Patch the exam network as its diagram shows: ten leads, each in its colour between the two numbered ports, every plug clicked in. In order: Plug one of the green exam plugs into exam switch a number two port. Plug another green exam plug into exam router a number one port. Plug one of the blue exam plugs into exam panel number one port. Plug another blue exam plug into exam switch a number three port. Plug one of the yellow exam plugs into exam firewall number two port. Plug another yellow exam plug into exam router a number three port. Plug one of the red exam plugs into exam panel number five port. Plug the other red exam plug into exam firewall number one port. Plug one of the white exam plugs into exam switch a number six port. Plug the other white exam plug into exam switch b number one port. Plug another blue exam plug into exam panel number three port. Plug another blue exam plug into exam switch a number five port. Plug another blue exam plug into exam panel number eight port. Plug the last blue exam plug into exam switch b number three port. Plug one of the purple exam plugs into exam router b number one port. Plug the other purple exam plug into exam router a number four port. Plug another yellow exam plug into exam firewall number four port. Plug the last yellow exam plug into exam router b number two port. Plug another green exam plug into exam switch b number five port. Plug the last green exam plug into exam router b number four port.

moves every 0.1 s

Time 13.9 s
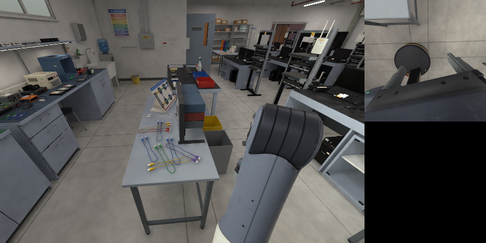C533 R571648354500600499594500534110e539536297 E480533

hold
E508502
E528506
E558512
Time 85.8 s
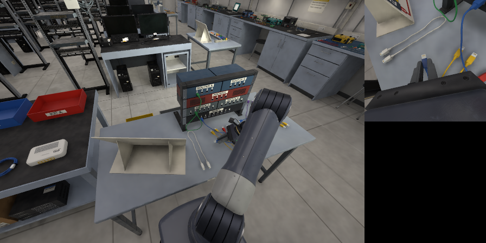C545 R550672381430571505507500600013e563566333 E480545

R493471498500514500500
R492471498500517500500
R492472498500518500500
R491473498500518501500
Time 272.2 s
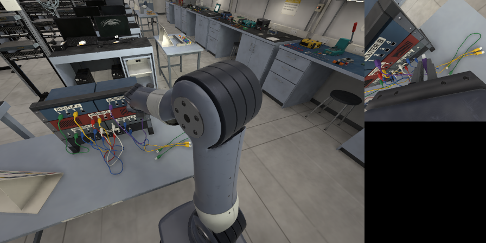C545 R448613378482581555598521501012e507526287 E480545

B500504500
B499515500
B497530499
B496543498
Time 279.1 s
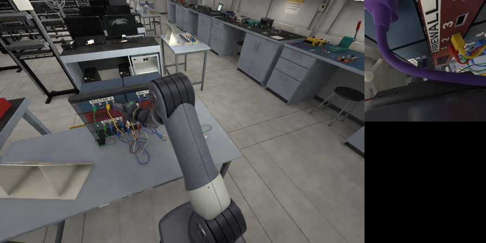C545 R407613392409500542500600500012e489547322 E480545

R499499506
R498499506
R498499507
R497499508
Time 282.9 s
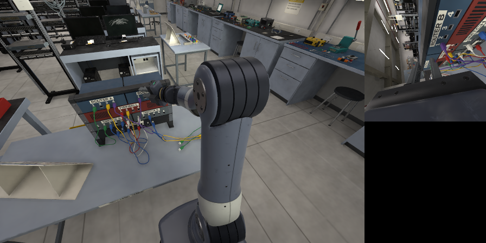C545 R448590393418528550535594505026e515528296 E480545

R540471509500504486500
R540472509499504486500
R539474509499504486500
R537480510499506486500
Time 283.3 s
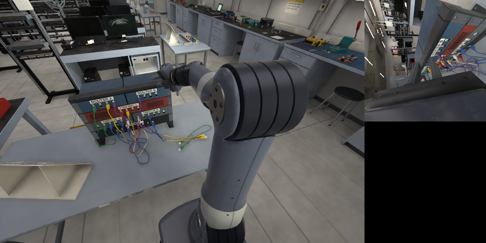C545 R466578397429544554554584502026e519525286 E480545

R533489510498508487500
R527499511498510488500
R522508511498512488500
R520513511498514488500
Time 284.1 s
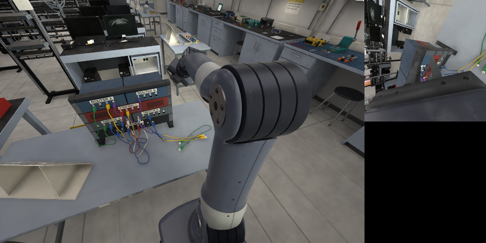C545 R486584407471568567575560471026e518525286 E480545

R519516508496514490500
R519519506496514491500
R519524503496515491500
R519530500496516492500
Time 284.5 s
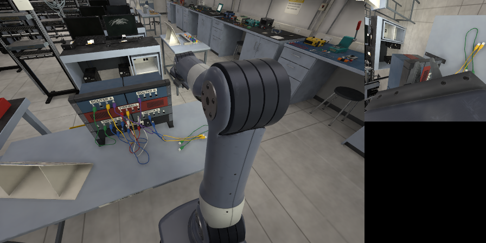C545 R494593410496575566574547452026e516526292 E480545

R519536496496516492500
R519540494496516492500
R518540493497516493500
R519540492497517493500
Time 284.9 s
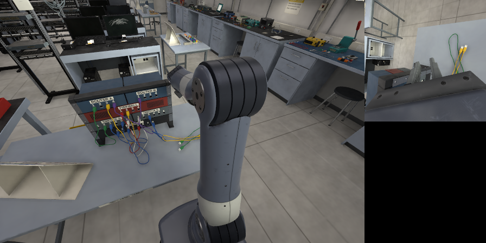C545 R502609408520577560565536433026e513529299 E480545

R519540492497517492500
R518540492496516493500
R518540491496516493500
R518540491496516493500
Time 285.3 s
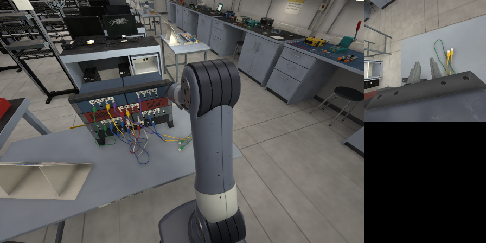C545 R510627404542577548550525417026e508534310 E480545

R518541491495516494500
R518542490494516495500
R517540490493516495500
R517542490493516495500
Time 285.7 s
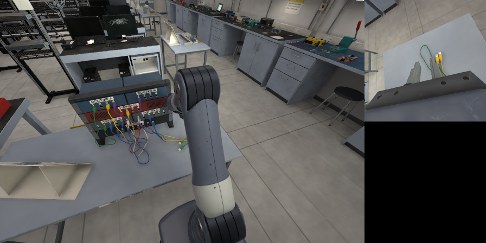C545 R518645400559576529530514405026e504544324 E480545

R517541490494515495500
R517539490494515495500
R514533491494513495500
R511526493495510496500
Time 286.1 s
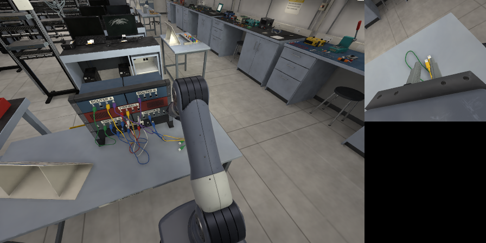C545 R525662397569572508509503400026e501557337 E480545

R507518495497507498500
R504509497499504499500
R502503497
hold
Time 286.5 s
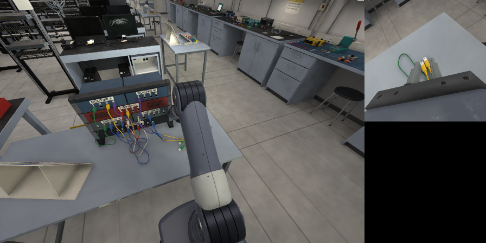C545 R527667395571571501502500400026e501562341 E480545

hold
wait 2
R504503500500498500497
R509507501500497500500
R515512502500495500500
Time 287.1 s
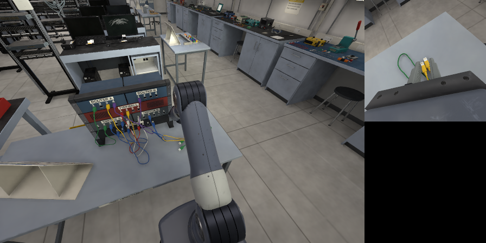C545 R528669396571571503504500400023e502563341 E480545

R518515502500493500500
R519516502500493500500
R518516502500493500500
R515515502500494500500
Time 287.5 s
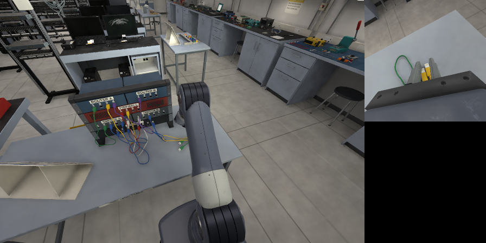C545 R536676397570571510514500401023e506565344 E480545

R510514501500496500500
R503512500
R498509499
R493505498
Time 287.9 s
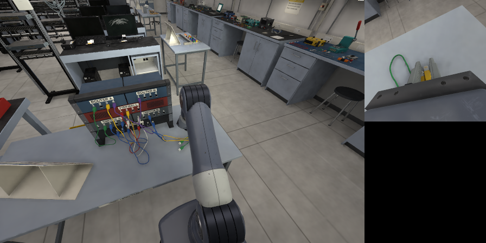C545 R538682397570571512518499402023e506568346 E480545

R491502498
R490500497
R490499497
R489499497
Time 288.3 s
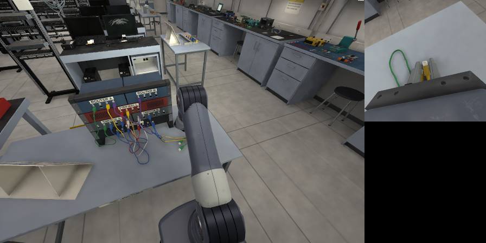C545 R534682396570571512518500402023e504569346 E480545

R490499498
R492499498
R495499498
R497500499
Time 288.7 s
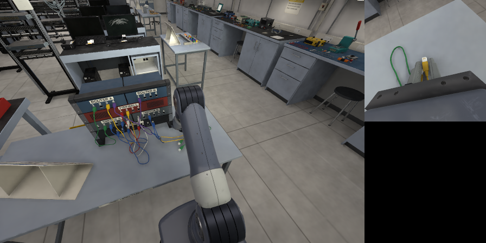C545 R530682396570571512518500402023e501569345 E480545

hold
hold
R501499499500500501477
hold
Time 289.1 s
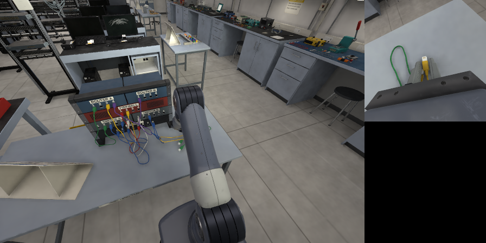C545 R530682396569571512518500402019e501569345 E480545

hold
hold
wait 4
R500500499
hold
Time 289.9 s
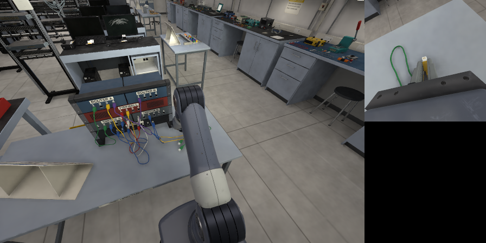C545 R530682396569571512518500402013e501569345 E480545

hold
R500496499
R500492499
R498484498500499500500
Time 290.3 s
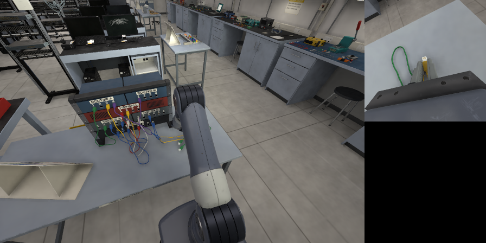C545 R529680396569571512518500402013e501567345 E480545

R494478498500497500500
R486475497500493500500
R479475495500490500500
R471474493500486500500
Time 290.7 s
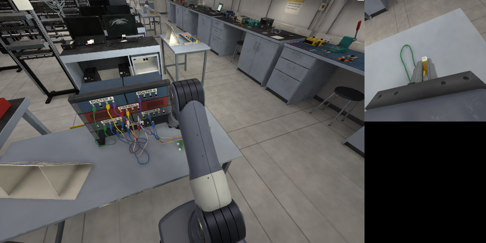C545 R522669394567571521530500405013e499559338 E480545

R467476492500484500500
R464476491500482500500
R464477491500482501500
R463477492500482501500
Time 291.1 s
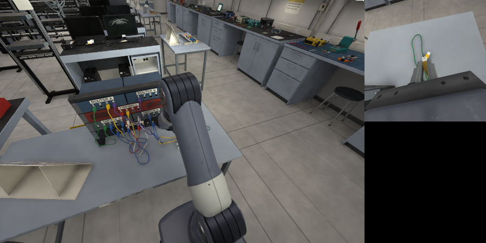C545 R506659391559571538555500416013e494549327 E480545

R463477492500482500500
R463477491500482500500
R464477491499483501500
R463477491499482501500
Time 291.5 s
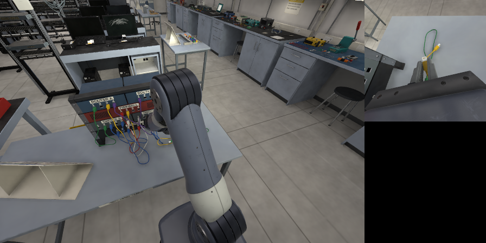C545 R490649387546572552575500434013e492541315 E480545

R462477491500482500500
R462477491500482500500
R463477491499482501500
R462477490499482501500
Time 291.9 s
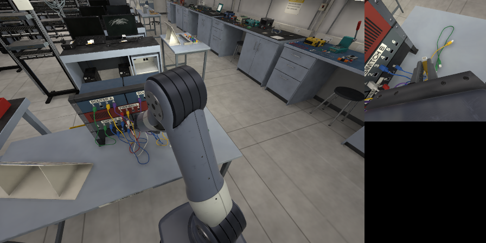C545 R473639383530572562590500457013e493535304 E480545

R463478490500483500500
R462477491500482500500
R463476491500482501500
R464478492500482501500
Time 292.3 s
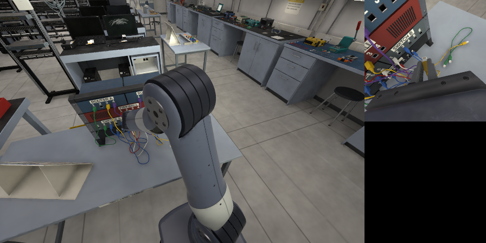C545 R456629379512572568599500483013e495532296 E480545

R463479494500482500500
R468483499501482500500
R474487504502482501500
R481492510502482501500
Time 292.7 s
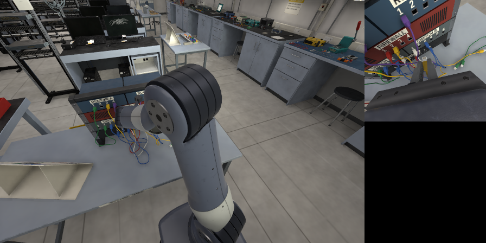C545 R442623380493571570600500510013e496530293 E480545

R487496515501482501500
R492500517501485500500
R494503518501488500500
R494507520500491500500
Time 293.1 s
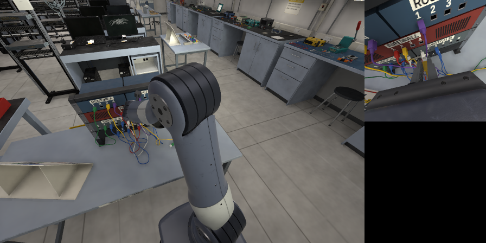C545 R438624387479571567595500531013e497531297 E480545

R493509521500495501500
R493510520
R495509518501499500500
R497506513
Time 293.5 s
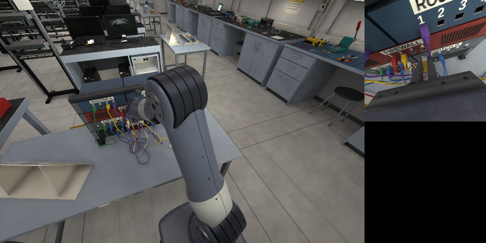C545 R435628395476570567594500534013e493535304 E480545

R498504507
R500501503
hold
hold
hold
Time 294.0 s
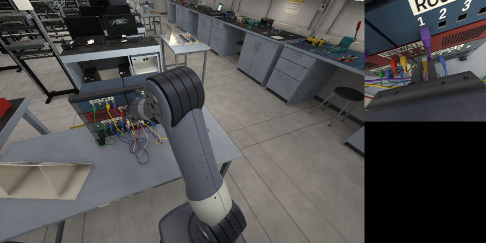C545 R435629397476570567594500534013e492536306 E480545

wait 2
R501499501
R501499503
R500500505
R500499506
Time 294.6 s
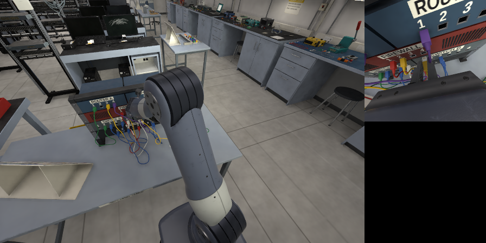C545 R434629399476570567594500534013e492537307 E480545

R500499505
R500500504
R499500504
R499499504
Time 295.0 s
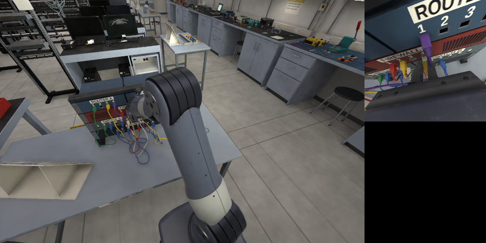C545 R434629401476570567594500534013e491538308 E480545

R500499504
R500499504
R499499504
R499500504
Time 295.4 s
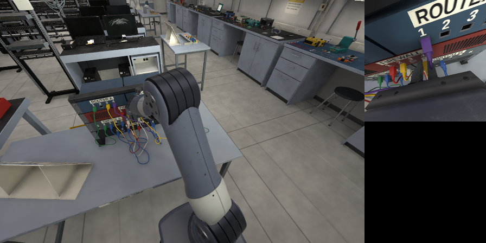C545 R433629402476571567594500534013e491539309 E480545

R499499506
R499499506
R498499506
R498499507
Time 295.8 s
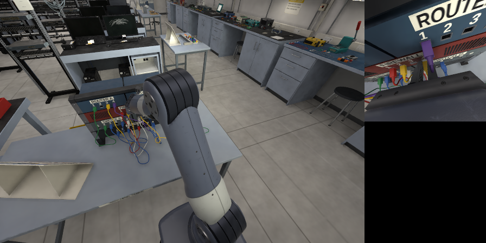C545 R433629404476571566594500534013e490539310 E480545

R498499508
R497499509
R500500501500500500500
R500500501501500501500
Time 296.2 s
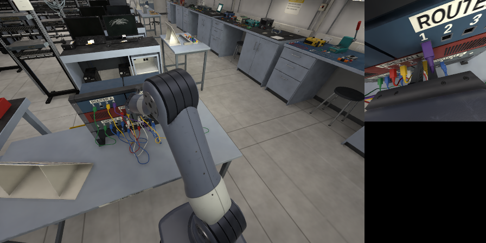C545 R433629404477571566594500533013e490540310 E480545

hold
hold
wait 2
R501499500
R501499499501499501500
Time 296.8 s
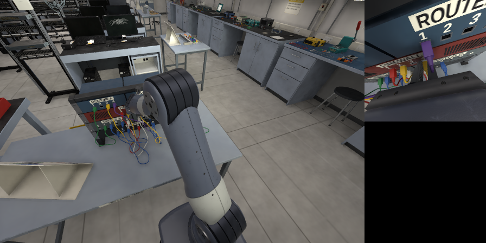C545 R433629403476571567594500534013e490539310 E480545

hold
hold
hold
R501499499500500500500
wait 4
R502498498
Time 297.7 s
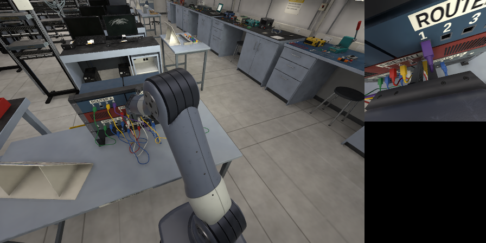C545 R433629403476570567594500534013e490539310 E480545

hold
hold
R501498499500500500514
R501498499500500500506
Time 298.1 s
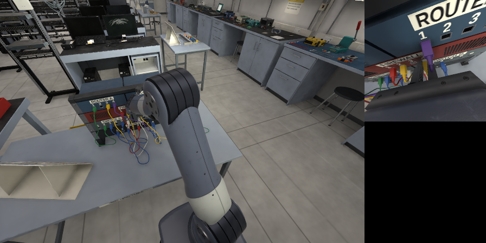C545 R433629403476571567594500534015e490539310 E480545

hold
hold
hold
R502499498
hold
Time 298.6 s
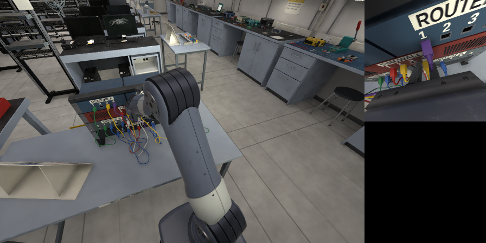C545 R433629403476570567594500534019e490539309 E480545

R502499497
R502500496
R502499496
R502499497
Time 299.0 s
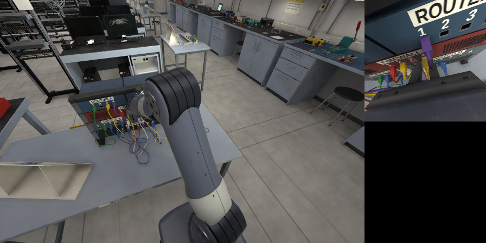C545 R433629402476570567594500534019e491538309 E480545

hold
R501499499
R501499499500500500481
hold
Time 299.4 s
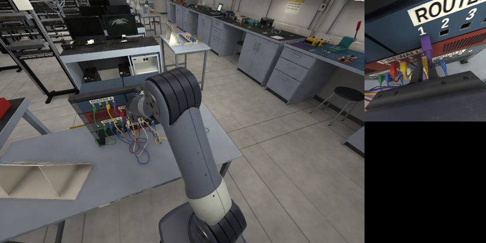C545 R434629401476571567594500534014e491538308 E480545

hold
hold
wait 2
R501499501
R500499503
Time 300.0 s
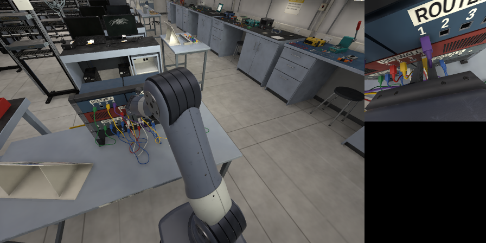C545 R434629401476571566594500534013e491538309 E480545

R499499505
R499499506
R498499507
R498499509
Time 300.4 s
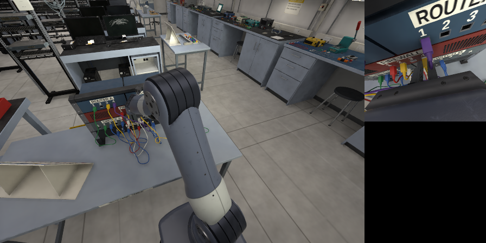C545 R433629403476571566594500534013e490539310 E480545

R498499509
R498499508
R498499509
R498499510
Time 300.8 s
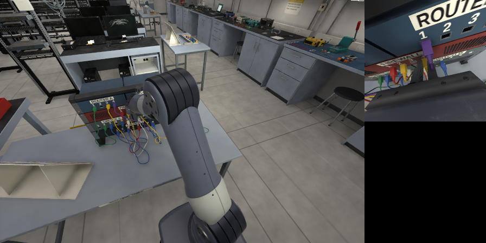C545 R433629403476572565594500534013e490539311 E480545

R497499511
R497499512
R500500502501500501500
hold
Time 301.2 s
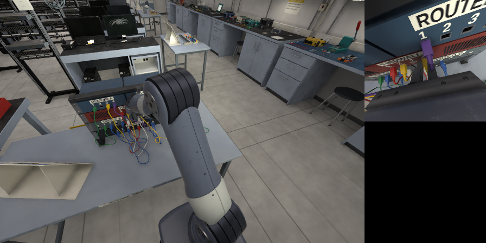C545 R433629403476572565594500534013e490539310 E480545

hold
hold
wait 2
R501499501502500501500
R501499500
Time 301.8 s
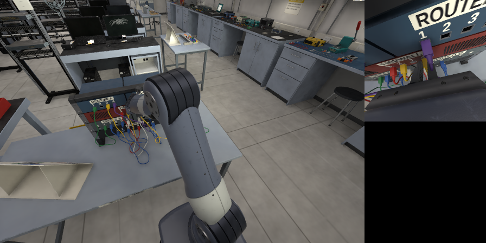C545 R433629403476571566594500534013e490539309 E480545

hold
hold
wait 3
R501499500500500500515
R501499499500500500508
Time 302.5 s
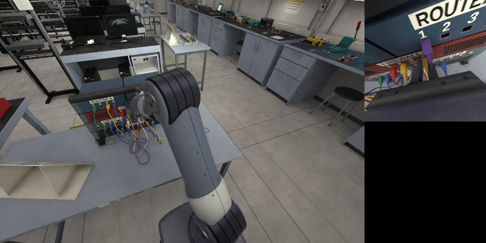C545 R433629403476571566594500534019e491539309 E480545

hold
hold
R502499499
R503497497
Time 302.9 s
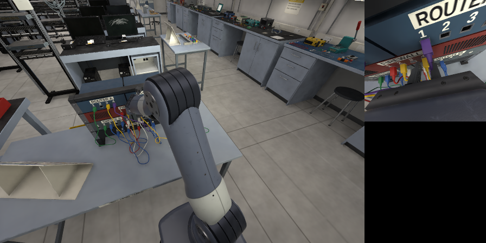C545 R433629402476571566594500534021e491539309 E480545

R504493493500500500503
R505489488
R506486483
R508485480500502500500
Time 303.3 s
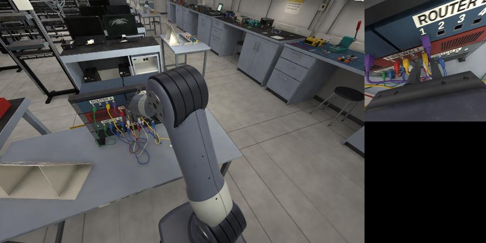C545 R435624397476571567594500534026e493535304 E480545

R509487478500505500500
R510490476499508500500
R510494475499512500500
R511497475499515500500
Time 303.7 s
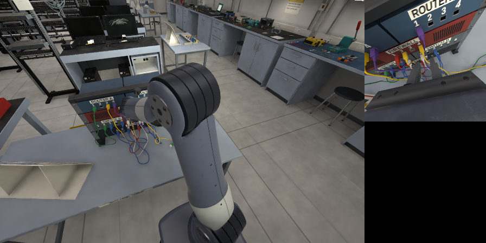C545 R439620386486571569598500520026e496531296 E480545

R513500477498517500500
R516503482498518500500
R521508489499518500500
R526513497500518499500
